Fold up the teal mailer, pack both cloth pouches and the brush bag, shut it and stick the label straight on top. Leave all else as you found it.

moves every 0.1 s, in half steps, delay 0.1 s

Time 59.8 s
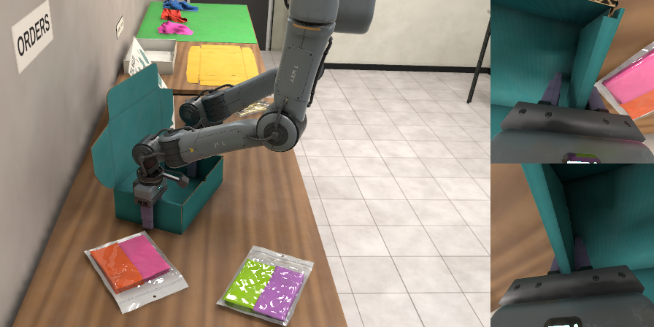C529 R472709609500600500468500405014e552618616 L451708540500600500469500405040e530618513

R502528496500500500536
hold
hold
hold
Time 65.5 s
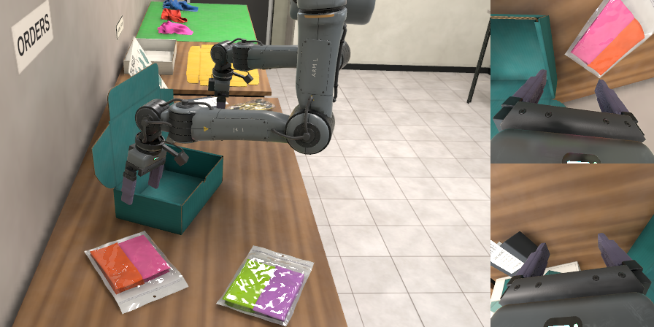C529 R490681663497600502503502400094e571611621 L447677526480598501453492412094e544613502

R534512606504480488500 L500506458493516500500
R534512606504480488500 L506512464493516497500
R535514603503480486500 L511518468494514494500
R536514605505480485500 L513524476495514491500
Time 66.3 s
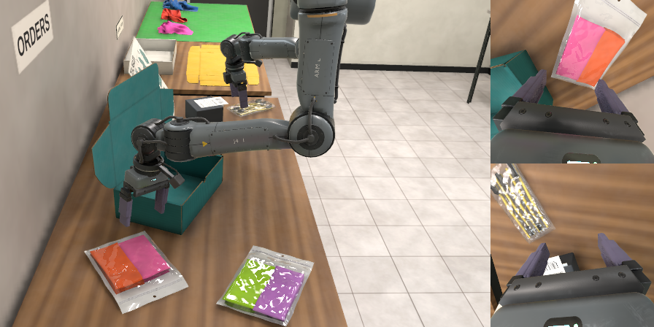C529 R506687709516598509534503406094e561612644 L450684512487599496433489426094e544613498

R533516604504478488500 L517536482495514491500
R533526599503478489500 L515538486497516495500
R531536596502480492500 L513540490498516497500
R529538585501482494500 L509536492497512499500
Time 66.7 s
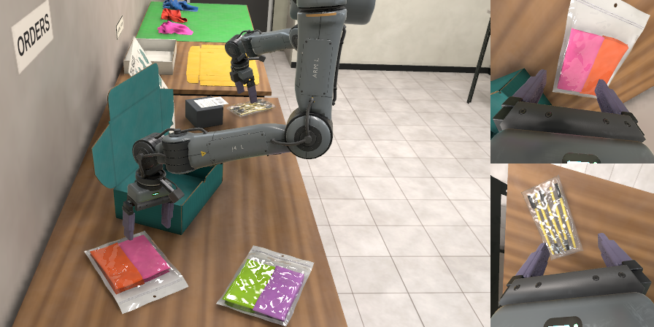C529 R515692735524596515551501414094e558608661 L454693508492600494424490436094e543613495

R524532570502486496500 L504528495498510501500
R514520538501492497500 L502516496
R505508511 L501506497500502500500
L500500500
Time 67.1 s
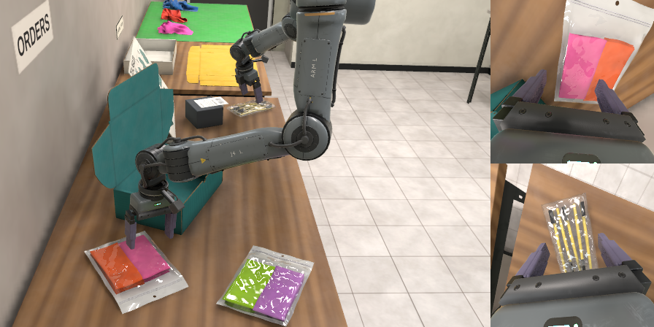C529 R519698747525595517558499419094e552602674 L455698507492599494420490441094e542612492

hold
hold
hold
L499500503
R500498500 L500502504
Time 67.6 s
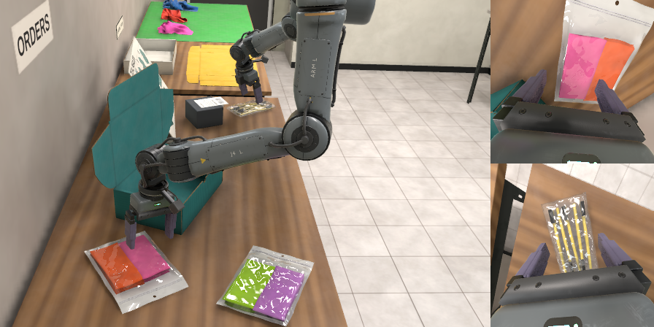C529 R519698747525595518558500419094e552602674 L455698507492599494420490441094e542612492

R500498500
L501500502
hold
hold
L501534497500502500500
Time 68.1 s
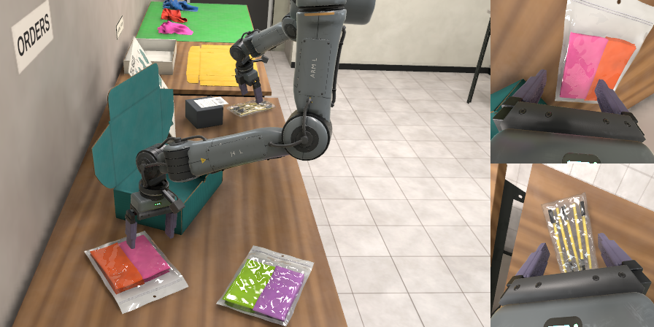C529 R519698747525595518558500419094e552602674 L455698508492599494420490441094e542612492

L501564494501504502460
L500558496501502502460
L499536498498500501460
L499522498497500502460
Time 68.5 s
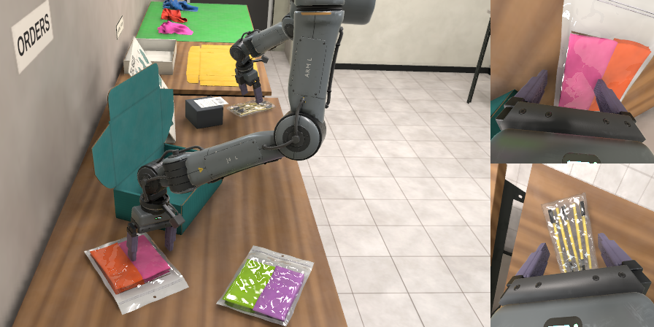C529 R519698747525595518558500419094e552602674 L455708507491599494419489442090e538612491

L502512499496500505460
L506512501496500505490
L503514501496502505490
L503514501498502504490
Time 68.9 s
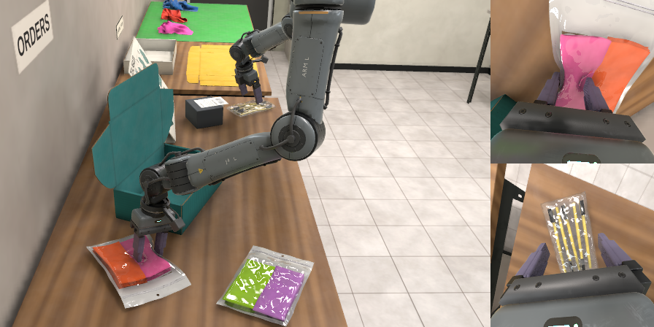C529 R519698747525595518558500419094e552602674 L453710506485598489420482443041e537611489

L506516501498500504490
L508516502498500501490
L501516497500500500490
L501516497500500500490
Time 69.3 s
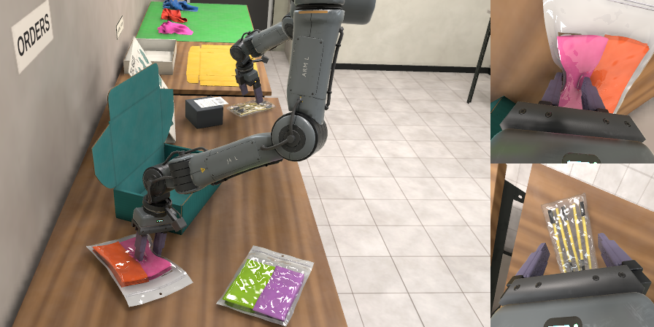C529 R519698747525595518558500419094e552602674 L453710506483598488420479444039e537611488

L503516498500500500490
L504516500500500500490
L506514501500500500490
L506514501500500500490
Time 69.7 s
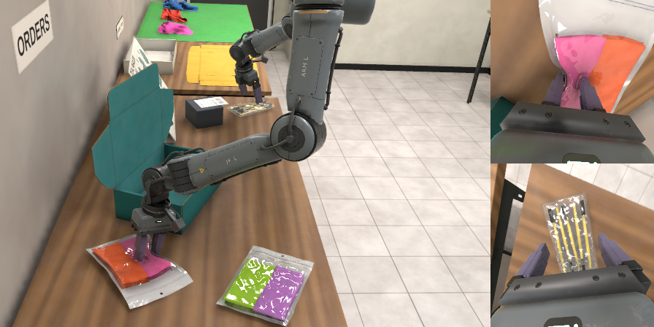C529 R519698747525595518558500419094e552602674 L453710505483598488420479443033e537611488

L507516503500500500490
L506516501502500499490
L509514504501500497490
L509514504501500497490
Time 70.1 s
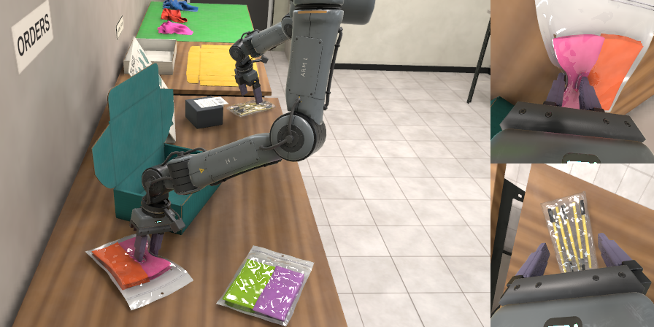C529 R519698747525595518558500419094e552602674 L452710505482598488421478443030e537611488

L509514504501500497490
L509514504502500496490
L510514505502502496490
L512514504502502496490
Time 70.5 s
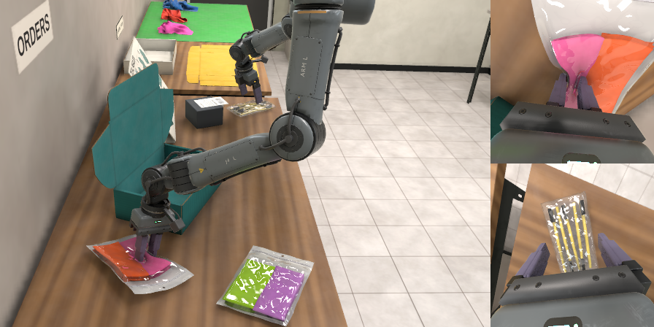C529 R518698747525595518558500419094e552602674 L452710505482597487421478443026e537611488

L512514504502500496490
L510514505502500496490
L512514504501500497490
L512516504502502496490
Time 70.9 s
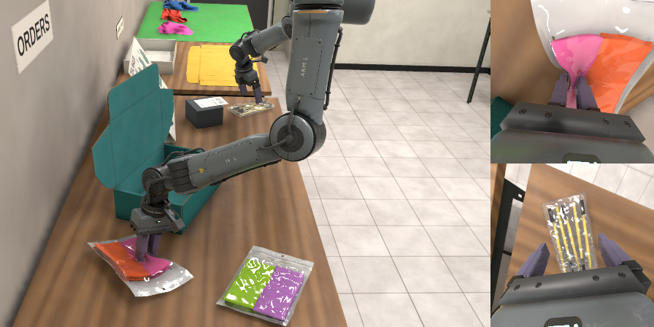C529 R518698747525595518558500419094e552602674 L452710505481597487421477443022e537611488

L512516504502502496490
L512516504501500494490
hold
hold
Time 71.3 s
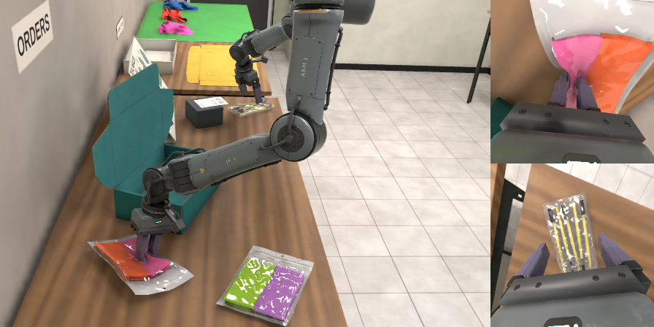C529 R519698747525595518558500419094e552602674 L452710505481597487421477443019e537611488

L514516503502500496491
L512516504502500496491
L512518504501500494491
hold
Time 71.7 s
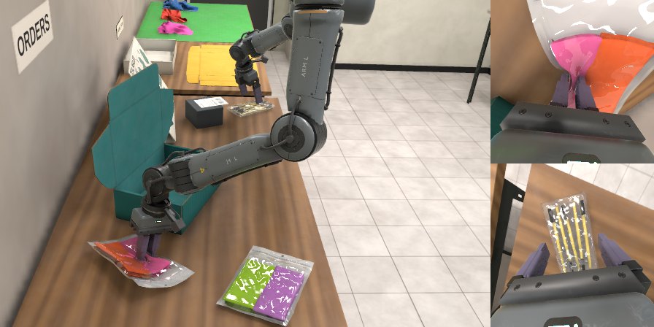C529 R519698747525595518558500419094e552602674 L452710505481597487421477443017e537611487

L512516504501500494492
hold
L512518504
hold
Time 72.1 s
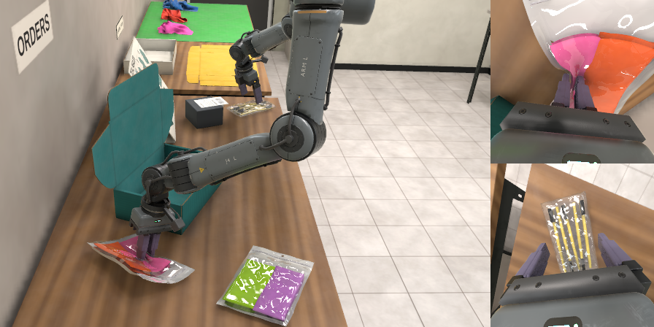C529 R518698747525595518558500419094e552602674 L452710505481597487421477443014e537611488

hold
hold
hold
R505498504
hold
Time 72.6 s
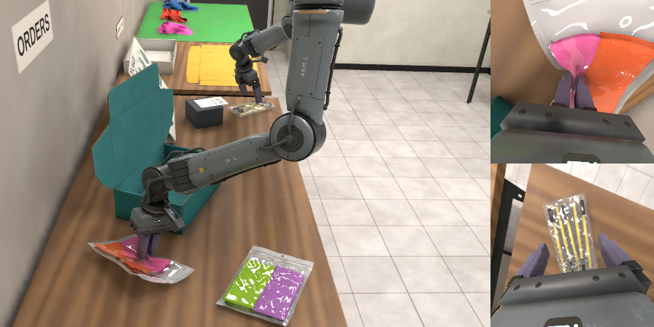C529 R518698747525595518558500419094e552602674 L452710505481597487421477443014e537611488

R505498504
hold
hold
L512472504
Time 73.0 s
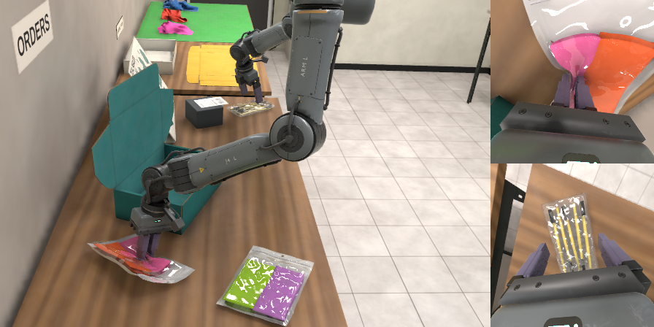C529 R519698747525595518558500419094e552602674 L452710505481597487421477443014e537611488

L514426503502502496500
L507400500501508502500
L501388497499516506500
L502388496496524509500
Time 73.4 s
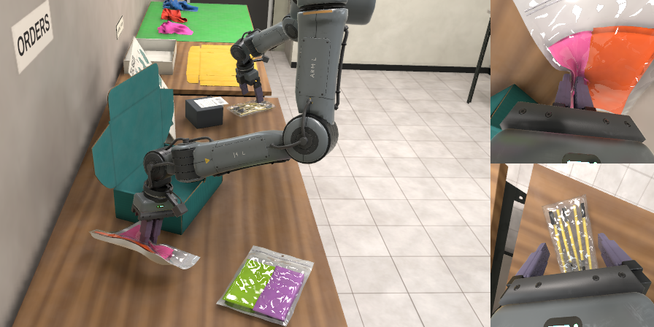C529 R519698748525595518558500419094e552602674 L454696506481598489419478445012e544610485

L507390496496530512500
L508390498497534514497
L507390500497534514500e554494516
L510402513498534513497e548500532
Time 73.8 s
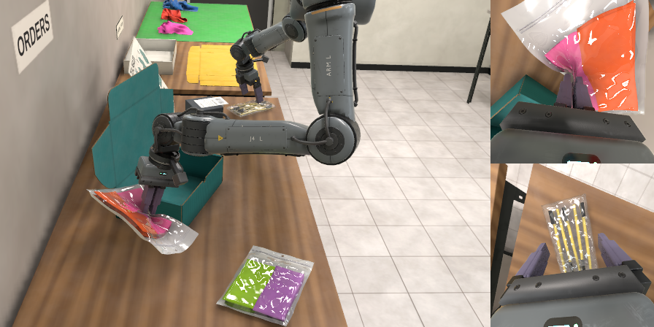C529 R519698747525595518558500419094e552602674 L455672505471595491412470464009e554607480

L517420532499536510500e536502532
L522450562497536507500e517496501
L528480591497536502500
L531496603498534501500
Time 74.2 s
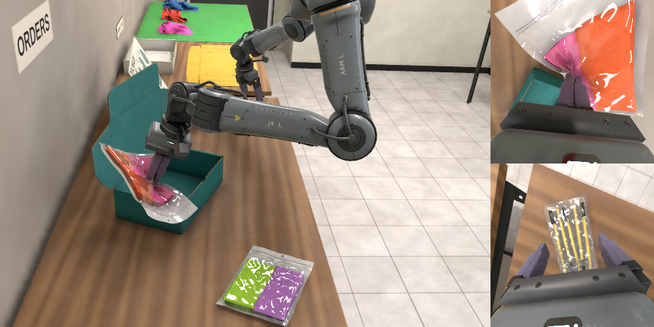C529 R519698747525595518558500419094e552602674 L458655510463593498408463486006e562607484

L532500605500534500500
L534502606500534500500
L535502610500534500500
L531502608500530500500
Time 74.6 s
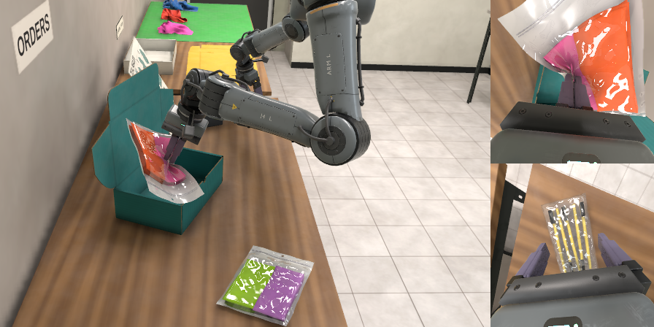C529 R519698747525595518558500419094e552602674 L466654536463593508408462514006e553605473

L527506610503522501500
L524510607503512501500
L521514602503506501500
L518514594504502500500
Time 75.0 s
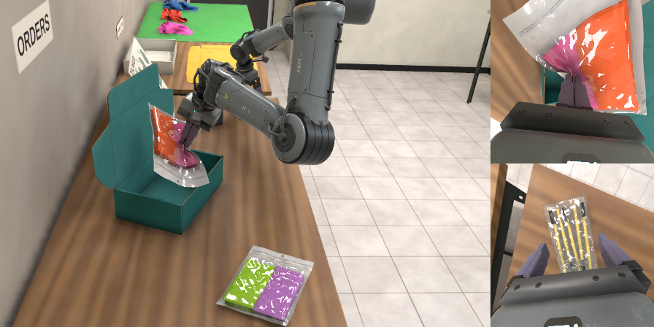C529 R519698748525595518558500419094e552602674 L472655557464592514412462529006e534605473

L516512579504500500500
L510506548
L504502514
hold
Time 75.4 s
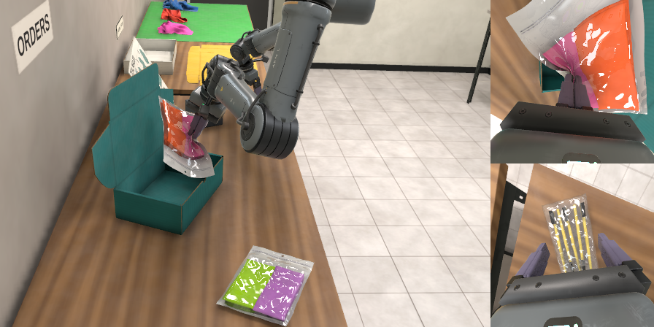C529 R519698748525595518558500419094e552602674 L475658576464592516413461529006e521607481

hold
L497506502
L487540506496500498500
L476578507494500494500
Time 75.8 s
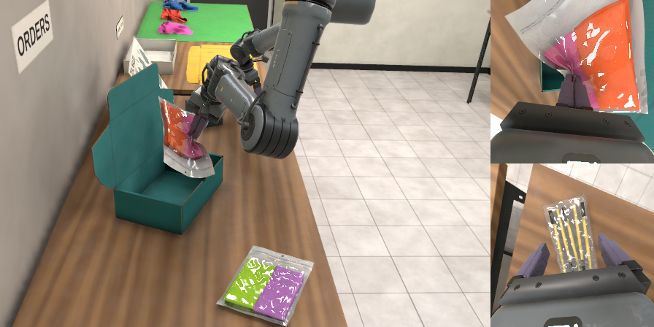C529 R519698747525595518558500419094e552602674 L475658576464592516413461529006e521607481

L472594508492500491500
L474596507493500488500
L486598504492500484500
L502600499492500479500
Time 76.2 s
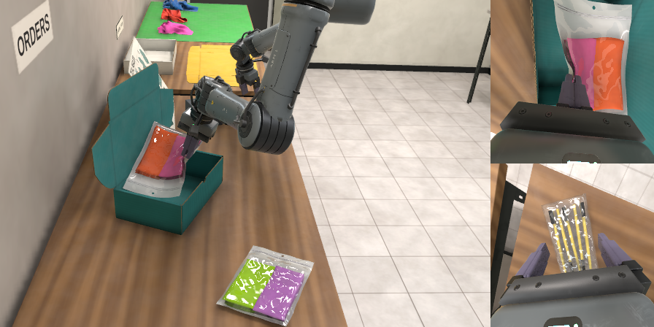C529 R519698747525595518558500419094e552602674 L470675578469594512411467530005e520609490

L514596496490500476500
L522588494492500475500
L524570493494500478500
L523552491495500484529
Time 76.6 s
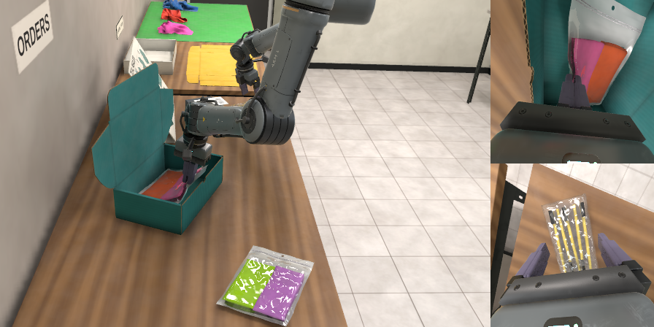C529 R519698748525595518558500419094e552602674 L472699577488599504406487532004e521611504

L513528494
hold
hold
hold
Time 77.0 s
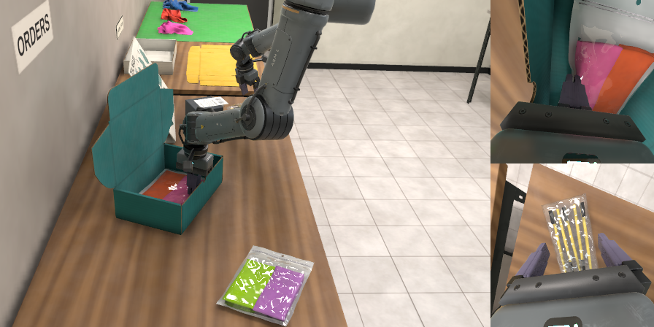C529 R519698747525595518558500419094e552602674 L475706576495600502406494532003e521611508

hold
hold
hold
hold
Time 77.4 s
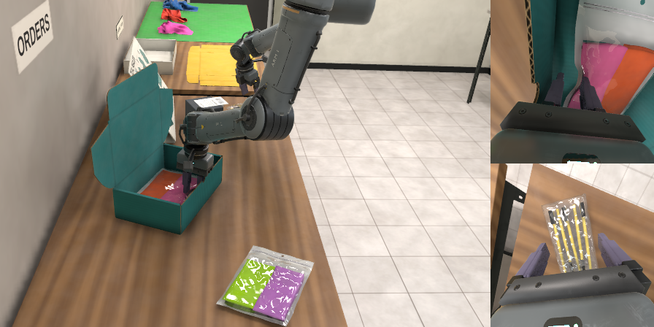C529 R519698747525595518558500419094e552602674 L475706576495600502406494532033e521611508

hold
L498456501505500504500
L498410501509500511500e541506452
L501394497510500513500
L503398493510500513540
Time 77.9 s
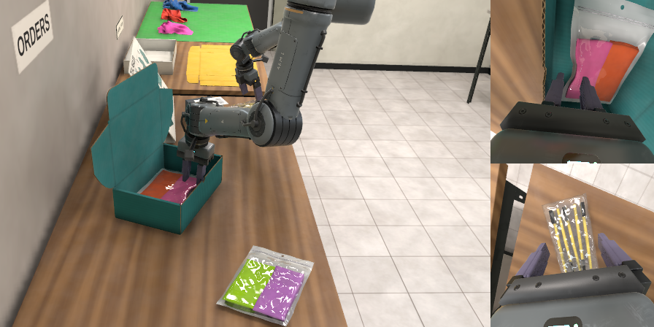C529 R519698747525595518558500419094e552602674 L475694576490599507406488532033e525612502

L502414468507500512540
L505436439504500507540
L509466412500500504540
L511490399495502503540
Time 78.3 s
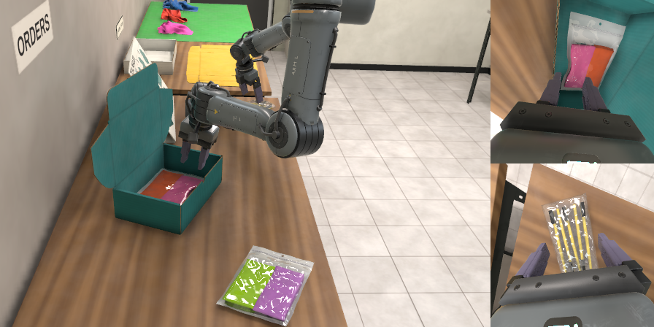C529 R519698747525595518558500419094e552602674 L475678569483598512407480531042e535612491

L510500393494502501537
L510502393497500502500
L510502393497500502500
L510500393494500501500
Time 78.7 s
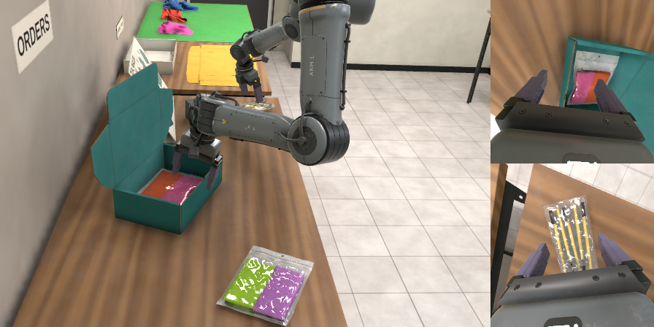C529 R519698748525595518558500419094e552602674 L478676544481598509408479532094e545607477

L509500396494500501500
L511500395494500501500
L510500393e530458442
L513502396497500502500e527452441
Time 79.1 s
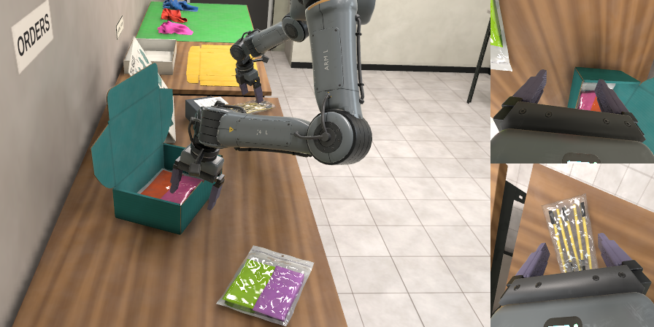C529 R519698747525595518558500419094e552602674 L480676520480598505408479534094e552600463

L530508404496500500500
L551512415496500498500
L571518428500500496500
L583522440500500496500
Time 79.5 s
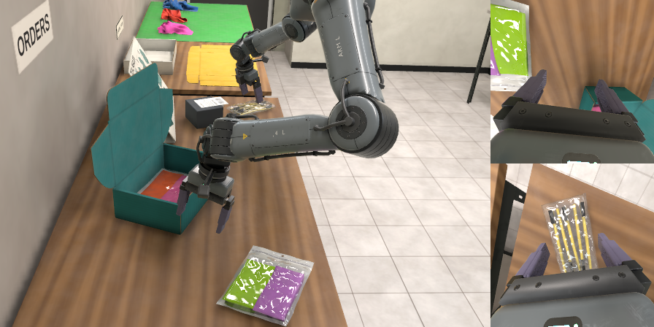C529 R519698747525595518558500419094e552602674 L488678500480598503408481534094e559588450

L589522446499500494500e536436464
Re499502494 L589522446500502493500e533440470
L588524444501502494500
L588524444501500494500
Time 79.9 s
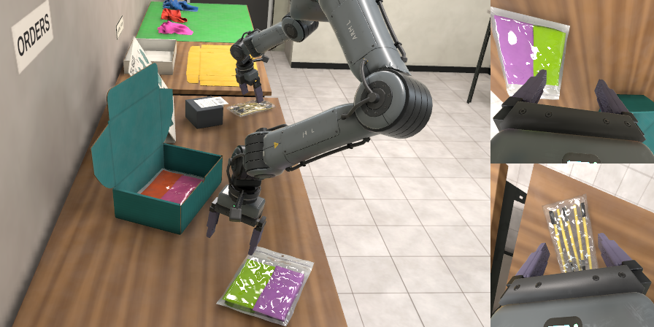C529 R519698748525595518558500419094e552602674 L507683487485599503408485535094e566573441

L589522446501500494500
L587524447501500494500
L585532448500500496500
L580540451500500496500
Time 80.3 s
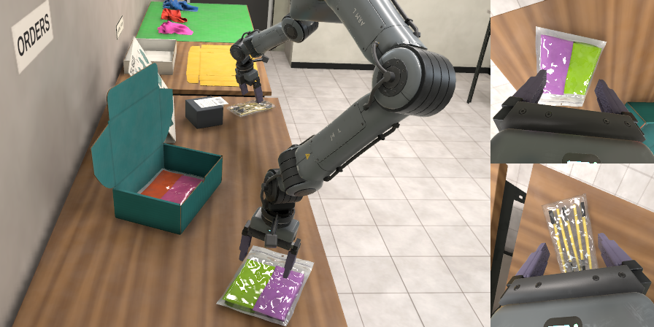C529 R519698747525595518558500419094e552602674 L527689475489599504407488535094e571562436

L568546458
L555544467
L529528482
L509508495
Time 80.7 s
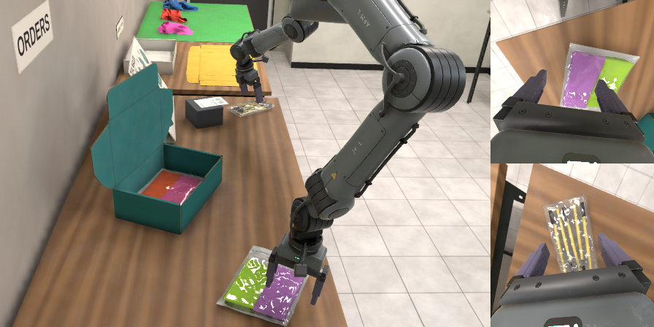C529 R519698747525595518558500419094e552602674 L541698466491599504407490535094e575561438

hold
hold
R494530506 L496512531500504500500
R487558513 L490522560498506501500
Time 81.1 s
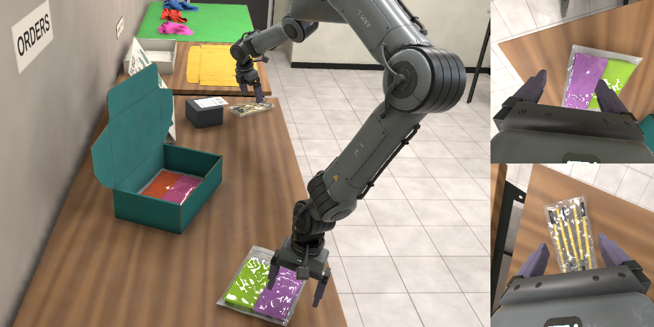C529 R519698747525595518558500419094e552602674 L541698466490599504407490535094e575562438

R489544516503498501500 L487532555
R496516509503498501460 L494542525500502500460
R504516495500500500460 L503542501500500500460
R501522497500500500460 L503534498500500500460
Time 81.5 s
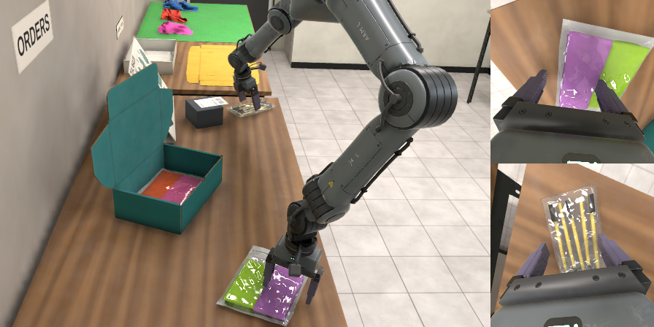C529 R518707749525595518559500419094e541597679 L539707475490599504408490538094e577571444

R499518503 L497522502501500502500
R498508501500500500460 L494512501503500505500
R500504500500500500490 L498510501503500505460
R501504502500500500490 L498512501501500506460
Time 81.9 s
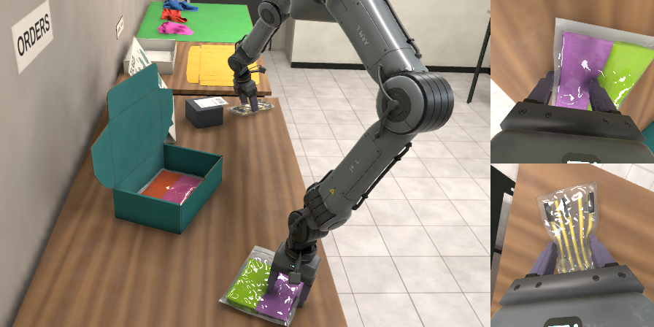C529 R517710749525595518559500419062e533593683 L538710476487599505408486537066e577574447

R499502503503500501490e502506496 L497512502501500506490
R498502501503500501490e511512491 L495516503504500507490
R502504499500500500490e504506495 L495516503504500507490
R498502504501500502490e502504499 L488516507501500506490
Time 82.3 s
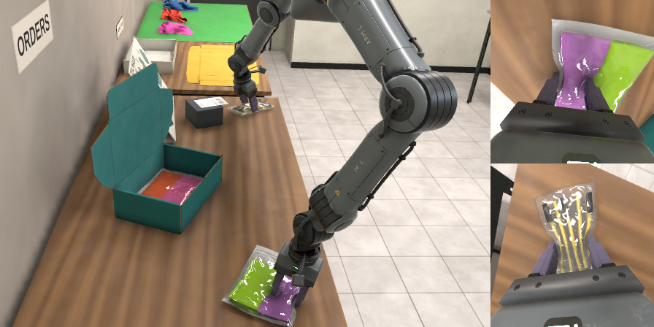C529 R518710749526595518559499419049e531592683 L538710475482598507409481537049e578574447

R497502507502500503490e503504498 L488516507500500504490
R499502503503500501490e502504496 L488516507502500503490
R500502500502500499490e502504496
R499502503501500502490e503504498 L484516508501498506490
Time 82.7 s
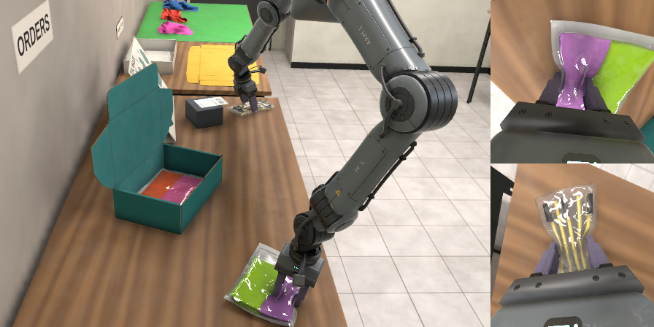C529 R518710749525595518559499419052e531593683 L539710475483598507409482538044e578574447

R495502508502500503490e502502499 L484516508501498506490
R495502508504500502490 L484516508503498505490
R499502503503500501490
R499502503503500501490
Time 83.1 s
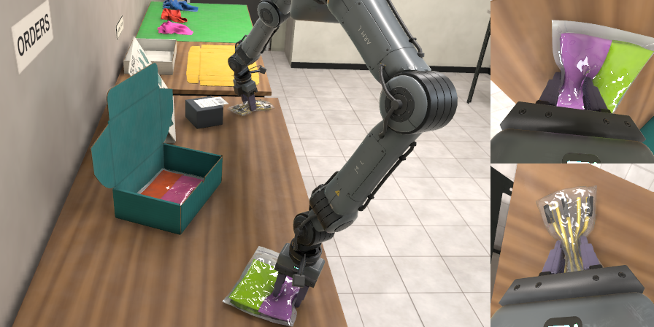C529 R518710749525595517559499419027e532593683 L539710475484598507409482538042e578574447

R498502504503500501490 L480514510502498508490
R498502504501500502490 L480514510501498506490
R501498502500500500490 L499502503500500500490
R499498503500500500490 L501502502500500500490
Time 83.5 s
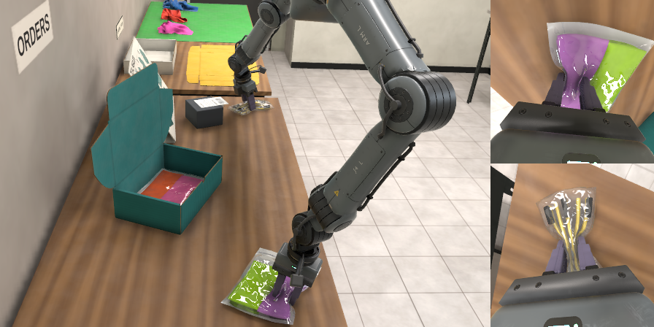C529 R518710749525595518558499419019e532593682 L537710476482598507409480537027e578574447

R498500501500500500490 L500504500500500500490
R499498503502500499490 L501506502500500500490
L501506502500500500490
R500500500500500500492 L501506502501500497490
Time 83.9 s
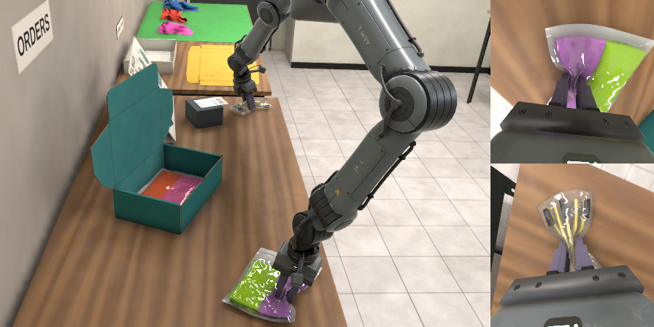C529 R517710750526595518559499419016e532593683 L537709476481598507410480537016e578574447

R501502502501500502492 L503508501501500497492
R501504502501500502492 L503512501499500498492
R503504498
Re484494501 L503512501
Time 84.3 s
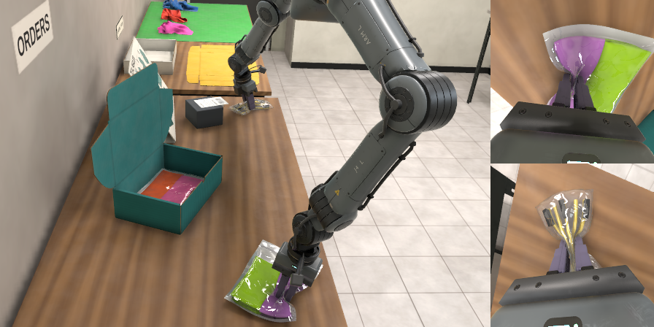C529 R518710750525595518559500419011e531592683 L537710476481598507410479537013e578574447

R502502499500500500496
hold
hold
hold
